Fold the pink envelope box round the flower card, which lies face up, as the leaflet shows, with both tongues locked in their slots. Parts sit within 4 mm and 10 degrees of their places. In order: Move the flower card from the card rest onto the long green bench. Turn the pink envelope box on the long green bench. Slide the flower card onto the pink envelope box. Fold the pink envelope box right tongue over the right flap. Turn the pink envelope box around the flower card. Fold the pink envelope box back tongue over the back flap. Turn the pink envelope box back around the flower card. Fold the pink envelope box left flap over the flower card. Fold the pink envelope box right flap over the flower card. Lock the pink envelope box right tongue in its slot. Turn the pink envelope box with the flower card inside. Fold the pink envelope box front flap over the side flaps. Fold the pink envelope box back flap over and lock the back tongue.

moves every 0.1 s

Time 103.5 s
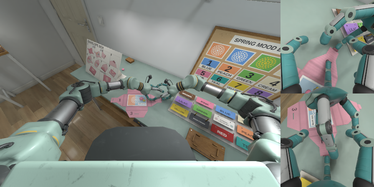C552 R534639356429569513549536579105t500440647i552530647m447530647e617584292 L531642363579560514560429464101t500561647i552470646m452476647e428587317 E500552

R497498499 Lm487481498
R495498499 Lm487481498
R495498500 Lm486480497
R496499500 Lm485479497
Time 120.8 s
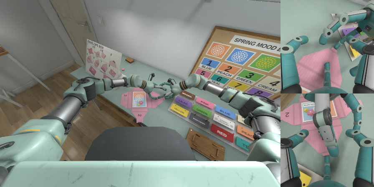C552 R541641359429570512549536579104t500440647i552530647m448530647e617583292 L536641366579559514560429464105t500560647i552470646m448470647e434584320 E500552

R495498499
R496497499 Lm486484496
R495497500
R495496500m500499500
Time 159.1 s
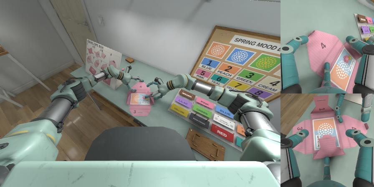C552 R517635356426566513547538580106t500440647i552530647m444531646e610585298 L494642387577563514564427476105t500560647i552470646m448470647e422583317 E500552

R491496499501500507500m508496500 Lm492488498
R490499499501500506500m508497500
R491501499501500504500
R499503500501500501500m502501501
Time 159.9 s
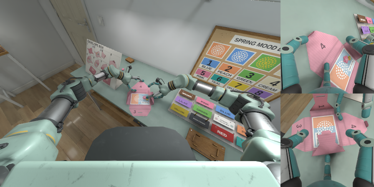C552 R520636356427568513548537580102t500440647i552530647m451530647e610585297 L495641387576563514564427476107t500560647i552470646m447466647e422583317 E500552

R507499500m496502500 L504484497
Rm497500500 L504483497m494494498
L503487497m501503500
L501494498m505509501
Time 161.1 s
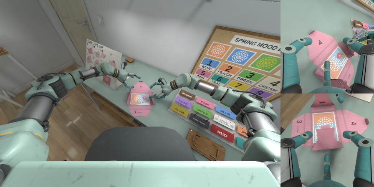C552 R524637355427567509544537582085t500451647i544526647m455526647e612584297 L486628382574563522567428482085t500552647i543476646m457475646e405574313 E500552

R509501500501494504500i490494500m510494500 L454483469500501500500t500495500i489506500m510506500
R510501500500495504500t500503500i490494500m510494500 L453489468500505500500t500496500i490506500m510506500
R508501500500496503500t500509500i489494500m510494500 L452493467500507500500t500493500i490506500m510506500
R505501499t500512500i489494500m511494500 L453495467501508500500t500488500i491505500m510506500
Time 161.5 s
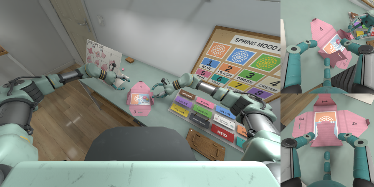C552 R527638356423564505537539584063t500458647i533519647m467519647e612586296 L468624370575563519566428478062t500544647i531482646m468481647e388570303 E500552

R502501499t500512499i495497499m505497499 L465500471504511500500t500488500i496502500m504503500
R502502499t500506499i495497499m505497499 L480506476508513501500t500488500i497502500m504502500
R503502499t500506500 L495511483511515502500t500495499i492505498m508505498
R503503499t500504499i493496498m507496498 L503514487512515502500t500498500i498501500m502501500
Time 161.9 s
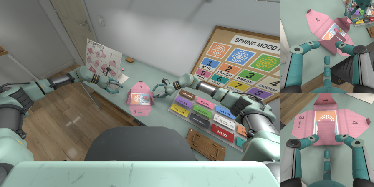C552 R528639356423564504537539584047t500468646i527515646m473516646e612586296 L462627362577563513562432460043t500532646i525486646m476486646e381571296 E500552

R503502499t500501500i499500500m501499500 L508515490513514502500t500494498i493503498m507504498
R503502499t500504499i494497499m505497499 L510516492513514502500t500498500i503498501m497499501
R503501498t500500501i502501501m498501501 L510516493514514503500
R503502498 L510515493514514503500m496498501
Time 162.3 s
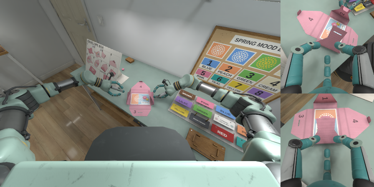C552 R529640356423564504537539584041t500470646i524514646m476514646e612587295 L465633359577563510554443438043t500530646i525485646m475486646e382576296 E500552

R502502498 L509515493513513502500
R502502499 L509515494513513502500
R502501499i501501500 L509515495513514502500
R503501499 L510514496513513502500
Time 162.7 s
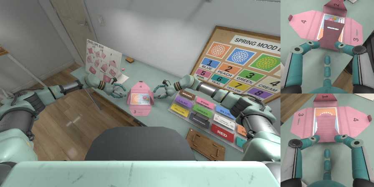C552 R530641356423564504537539584045t500469647i526515646m474515646e612587295 L468639357577564507543456421045t500530646i526485646m473485646e385580297 E500552

L507509497509509502500
L503504498
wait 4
R500499499
L501499499
hold
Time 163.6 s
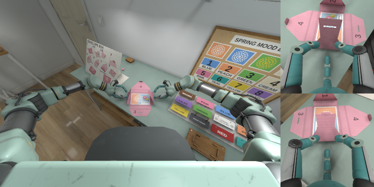C552 R531641356423564505537539584045t500469647i526515646m474515646e612587294 L469642357576564506539462416045t500530646i526485646m473485646e386581297 E500552

L501499499
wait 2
R491502499 L509502499501501500500
R483504499500501499500 L517504500
R481504499 L520504499500501501500
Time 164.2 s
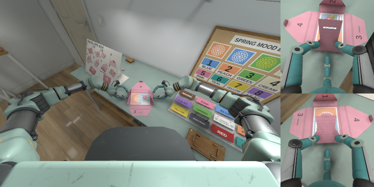C552 R528643356423564505538539584045t500469647i526515646m474515646e611588295 L472643357576564506538462416045t500530646i526485646m473485646e388583299 E500552

R486501499 L516500499500500503500
R491500499 L513498499500500506500
R494499499 L512498498500500508500
R495499499 L510498499499500510500
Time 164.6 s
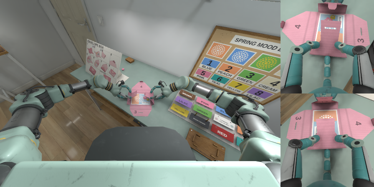C552 R524643356424565505538538584045t500469647i526515646m474515646e609589297 L478643357572569505540464416045t500530646i526485646m473485646e392580302 E500552

R496499499 L507499499499500512500e513481517
R496499499 L507499500499500512500e515479518
R496499499 L507499499499500513500e517481518
R496499499 L508499499499500513500e518482517
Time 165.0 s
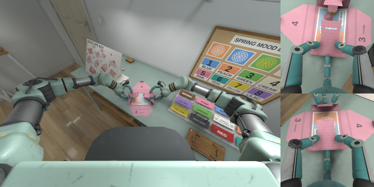C552 R523644356424565505538538584045t500469647i526515646m473515646e608589297 L480644357562578505545469416045t500530646i526485646m473485646e396573308 E500552

R496499498e496499504 L508499498499500514500
R496499499e496499504 L507500499499500514500
R496499499e496500503 L507500499499500514500
R495500499e495502503 L508501499499500517500m502500500
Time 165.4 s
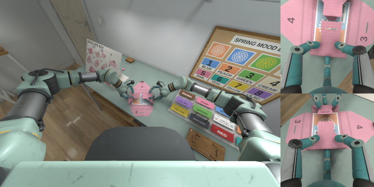C552 R521644356424565505538538584045t500469647i526515646m473515646e607589298 L482644357545589504550477417046t500530646i526485646m472484646e403566314 E500552

R495501499 L510501498499500518500
R494501499500500499500m501500501 L509500499499500515500
R495501499500500498500 L507500499499500509500m504502500
Lt500498500i497502499m505503499
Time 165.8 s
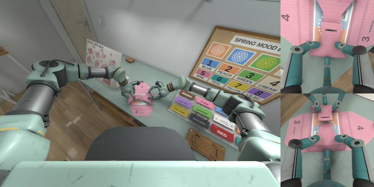C552 R519644356425566505539538584045t500469647i526515646m474515647e606589299 L484645358527596503554487417047t500530646i527485646m471483647e413560320 E500552

R497500498m500501501 L502500498500500501500t500495499i493504498m509506498
Lt500493498i491505497m511507496
Rm500501500 Lt500496498i494503498m510506497
Lt500500499i499500500m506504499
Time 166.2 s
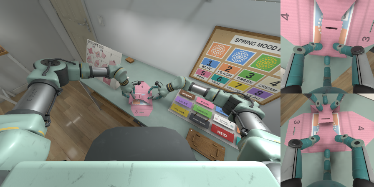C552 R519644356425566505539538584045t500469647i526515646m474515647e606588299 L484645358526597503555488417033t500524645i519489644m476486645e415559320 E500552

Lt500503501i503498501m502501500
Lt500502502i503499502m500500501
L501501498500500498500i503499501m499499501
L498499498500500492500t500503501i504498501
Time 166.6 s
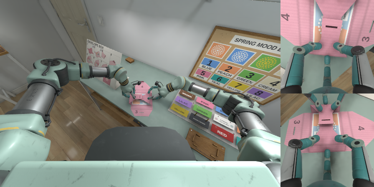C552 R519645356425566505539538584045t500469647i526515646m474516647e606588299 L484644358526597503555488417037t500526646i522488645m476486645e414559320 E500552

R499498499 L494496498500500485500m499499501
R501497499501500502500 L489494498501501480500
R503496499501500504500 L485494498502501478500
R507496499501500505500 L481495498502500477500t500498500i499500500
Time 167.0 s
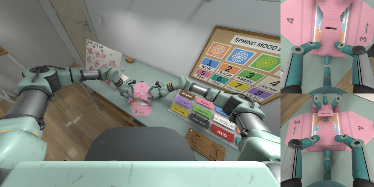C552 R520644356424565505538538584045t500469647i526515646m474515647e607589298 L481643357546589503550477416042t500529646i525486646m474485646e402565314 E500552

R510496498500500504500 L479498498502500478500t500501500i501499500
R513496499 L477501499501500481500
R514497498 L478504499501500484500i502499501m499500501
R515498499 L480505499501499490500
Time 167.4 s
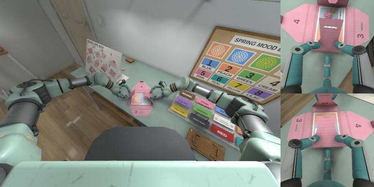C552 R524643356422562505537539584045t500469647i526515646m474516647e609589296 L474643357567575505543467416043t500530646i525485646m475485646e391575304 E500552

R515498499 L484505499t500501500
R511499499 L491502499
L496500499
hold
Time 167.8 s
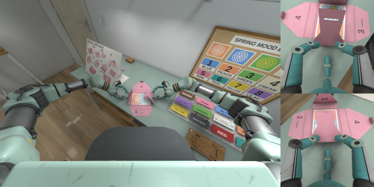C552 R528643356422562505537539584045t500469647i526515646m474516647e611589295 L470644357569572506542466416045t500531646i526485647m474485647e388578301 E500552

hold
R498497499500500499500t500497500i503501500m497501500 L502499499
R496496499t500489500i510506500m490505500 L504499499499501500500
R495495499500500498500t500483500i515508500m485508500 L505499498
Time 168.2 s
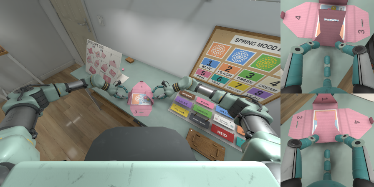C552 R528643356422562505537539584052t500465647i529517646m471517647e611588295 L470644357569572505542465416045t500531646i526485647m474485647e389578301 E500552

R495496499500500497500 L505499499
R495496500500500497500 L504499499
R494497499500500497500i503502500 L504499499
R494497499500500497500 L505500498500500501500
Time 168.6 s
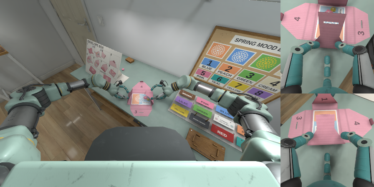C552 R526642356424565505538538584079t500452647i541523646m459524647e610587296 L472645357569572504542465416045t500531646i526485647m474485647e390578302 E500552

R494497499500500497500 L506500498500500502500
R493497500 L506499499
R492498499500500498500 L506499499
R492500499500500497500 L506500499500500501500
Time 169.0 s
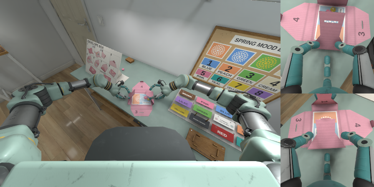C552 R523641356426567505540537584080t500452647i541524647m459524647e609586298 L474645357568573504542465416045t500531646i526485647m474485647e391578303 E500552

R491500499500500497500 L506500498500500502500
R491500499500500497500 L506500499500500503500
R491500499500500497500 L508500498
R491501499 L511500498
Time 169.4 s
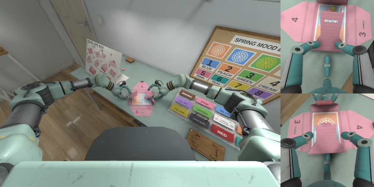C552 R520642356429570505541535584080t500452647i541524647m459524647e607585300 L476646357566575504543466416045t500531646i526485647m474485647e393577305 E500552

R491501499 L514499498500500501500
R493500499 L513499499500500505500
L510499499500500510500
R498499499 L508499499500500514500
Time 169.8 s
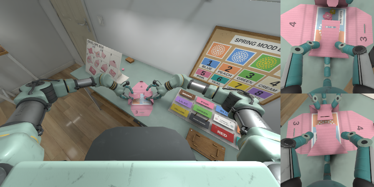C552 R518643356430571505541535584080t500452647i541524647m458524647e605585302 L481646357562579504545469416045t500531646i526485647m474485647e397575308 E500552

L507499499499500515500
R498499498 L508498499499500516500
L508498499499500517500m500500499
R498499499 L508496499499500515500
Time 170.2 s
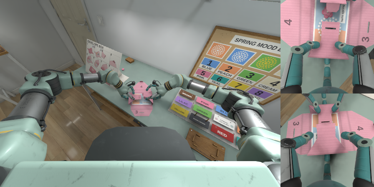C552 R517643356430571505541535584080t500452647i541524647m458524647e605586302 L483646357545589503550478417046t500531646i526485647m473484647e405567315 E500552

R498499499 L507496499499500512500
L507496499499500509500m502501499
L507496499500500508500
L507497499500500508500
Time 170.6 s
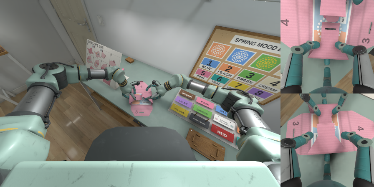C552 R517643356430571505541535584080t500452647i541524647m458524647e604586302 L485646357532595502553484417046t500531646i526485647m472484646e412562319 E500552

Rm500500499 L507498499500500508500m503502500
L507498499500500508500
L507498499500500507500m503502500
Rm501500500 L504498499m503502499
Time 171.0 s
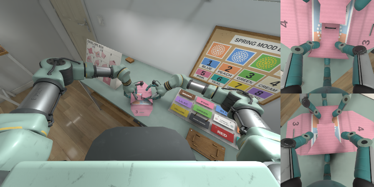C552 R517643356430571505541535584081t500452647i541524647m458524646e604586302 L487645357522597502554489417046t500531646i526485647m472484647e419559322 E500552

Lm504502499
Lm504503499
Rm501499501
Rm502499501
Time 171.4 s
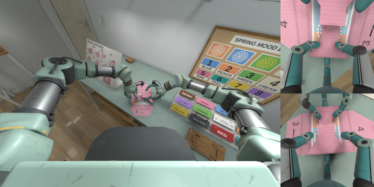C552 R517643356430571505541535584081t500452647i541524647m458525646e604586302 L488645357521598502555490417046t500531646i527485647m473485647e420558322 E500552

Lm504502499
hold
hold
Li499500499
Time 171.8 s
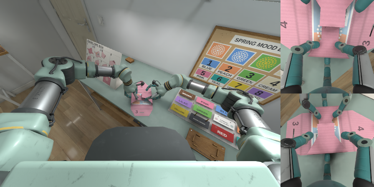C552 R517643356430571505541535584080t500452647i541524647m458524647e604586302 L488645357521598502555490417046t500531646i527485647m473485647e420559322 E500552

Rt500509499i493496500
Rt500517500i490494501
Rt500516500i490494501
Rt500515500i490494500
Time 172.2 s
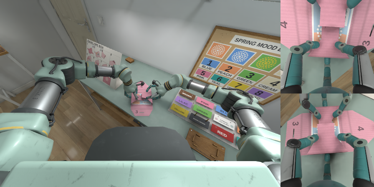C552 R517643356430571505541535584062t500468647i532518647m458524647e604586302 L488645357521598502555490417046t500531646i527484646m473485647e420559322 E500552

Ri489494500
Ri491495499 Lm505502499
hold
Li498501500
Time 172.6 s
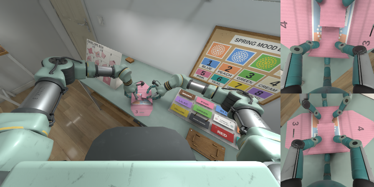C552 R517643356430571505541535584050t500475647i523513647m458524647e604585302 L488645357521598502555490417046t500531646i527484646m474485647e420559322 E500552

hold
hold
hold
R498499499500500498500 L499499498500500498500i497501499
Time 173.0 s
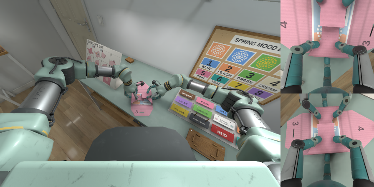C552 R517643356430571505541535584050t500475647i522513646m458524647e604585302 L488645357521598502555490417046t500531646i527485647m474485647e420559322 E500552

R497499499500500496500 L498499498500500495500
R497499499500500494500 L497499498500500493500
R497500499500500494500 L496499499501500493500
R497500499500500494500 L496499499501499493500i496501499
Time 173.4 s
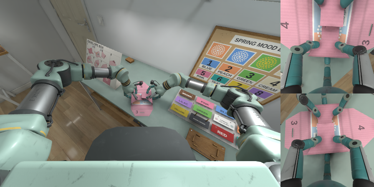C552 R516643356435576505544532584050t500475647i522513646m459524647e603583304 L487645357529596502553486417045t500531646i527485647m474485647e416561321 E500552

R497500499499500494500 L496499499500499494500m504501499
L498498499500500496500
hold
hold
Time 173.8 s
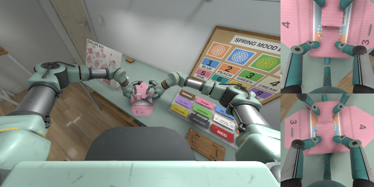C552 R516644356439579504545531584050t500475647i522513646m459524647e602582306 L487645357533594502553483417045t500531646i527485647m474485647e413562319 E500552

hold
Rm501499500
Lm503500499
L500500498i496501499
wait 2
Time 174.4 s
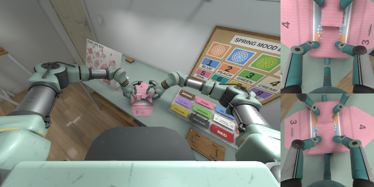C552 R516644356439579504545531584050t500475647i522513646m459524647e602582306 L487645357533594502553483417045t500531646i526484647m473485646e413562319 E500552

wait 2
R500499498500500499500
hold
R500499499500500498500
R500499499
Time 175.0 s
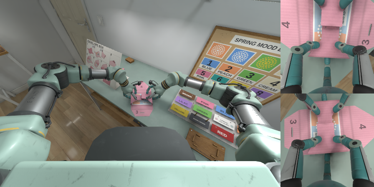C552 R516644356440580504546530584049t500475647i522513646m459524647e602581306 L487646357533594502553483417045t500531646i526484647m473485646e413562319 E500552

hold
hold
hold
R502497498501500507500 L500498498500500498500i497502499
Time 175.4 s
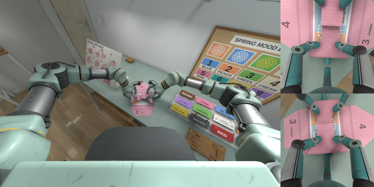C552 R516644356440580504546530584049t500475647i522513646m459524647e601581306 L487646357533594502553483417045t500531646i526484647m473485646e413562319 E500552

R505495498501500513500 L499497498500500496500
R508495498501500516500 L497496498501500491500m504500500
R508495499501500513500 L495496498501500488500
R507496499501500509500 L492495499501500487500
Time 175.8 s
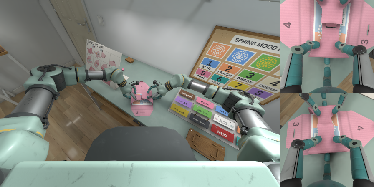C552 R518642356428569505540536584049t500475647i522513646m459524647e605586301 L486645357542591503551479417045t500531646i526485647m474485647e408565317 E500552

R505496499501500505500 L489494499501500488500
R505497499 L488493500501500491500m503500499
R504498499 L488493499
L492494499500500498500m502500499
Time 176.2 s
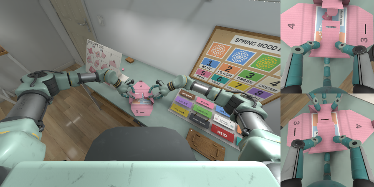C552 R520641356425566505539538584049t500475647i522513646m459523647e608587299 L483643357552585504548474416044t500531646i526485646m475485647e401568312 E500552

L496496498500500499500m501500499
hold
Li498500499
L500499499m500499500
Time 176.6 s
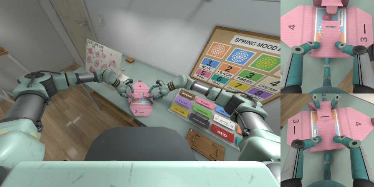C552 R520642356425566505539538584049t500475647i522513646m459523647e607587299 L482642357553585503548473417043t500531646i525485646m475485646e399568312 E500552

R500497498 Li499500499
R500493498500500499500 L501501499500500501500
R499488499500500498500 L501503499500500502500m500500501
R497484499500500497500 L502504499500500504500i500500501
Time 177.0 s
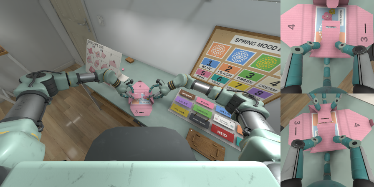C552 R520639356426567505539537584049t500475647i522513646m460523647e608586299 L482643357552586503548474417044t500531646i525485646m474484647e400568312 E500552

R495481499500500496500 L502504499500500505500i501500500m499501500
R493482499500500496500 L502504499500500505500i501500501
R491485499500500496500 L501504499500500505500
R490490498 L501502499500499504500
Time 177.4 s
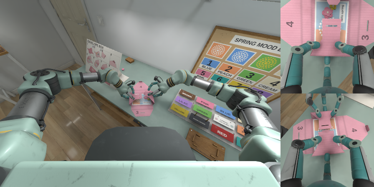C552 R518634356429571505541535584049t500475647i522513646m460523647e608581302 L482645357546589503550477417045t500531646i526485647m474485646e403567314 E500552

R491494499 L501501499500500503500i501500500
R495497499 L500500498500500502500
hold
hold
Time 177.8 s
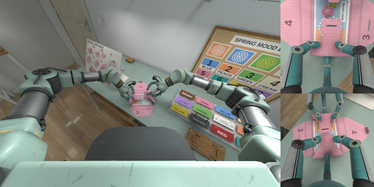C552 R516633356430571505541535584049t500475647i522513646m460523647e607580303 L482646357544590503551478417045t500531646i526485646m474485646e404567315 E500552

hold
R502499501 L500498495e502497502
R504500502 L501498492
R505500502 L501499492500500503500
R504500500 L502500495500500506500
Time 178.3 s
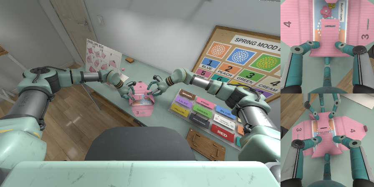C552 R518633357430571505541535584049t500475647i522513646m460523647e607580303 L483645355543590503551478417045t500531646i527485646m474485646e404565315 E500552

R503501499 L503500498499500508500
R502501499 L503500499499500508500
hold
L500500499
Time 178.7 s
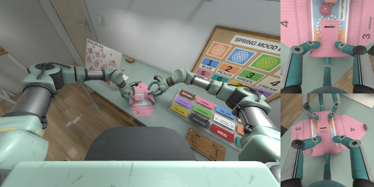C552 R518634357430571505541535584049t500475647i522513646m460523647e607581302 L483646355535594502553482417045t500531646i527485646m474485646e409562318 E500552

hold
hold
hold
hold
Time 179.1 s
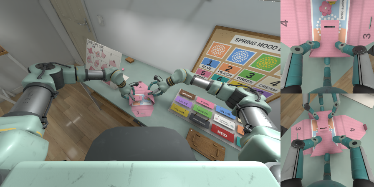C552 R518634357430571505541535584049t500475647i522513646m460523647e607581302 L483646355535594502553482417045t500531646i527485646m474485646e409562318 E500552

R500501499
R500503498 L501499499
R499505498
R498504498
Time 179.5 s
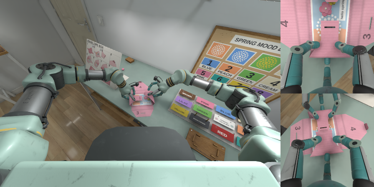C552 R518635357430571505541535584049t500475647i522513646m460523647e607581302 L484646355535594502553482417045t500531646i527485646m474485646e409562318 E500552

R497502499 L501498499
R496500499
R495499499 L501498499500500501500
R495499498
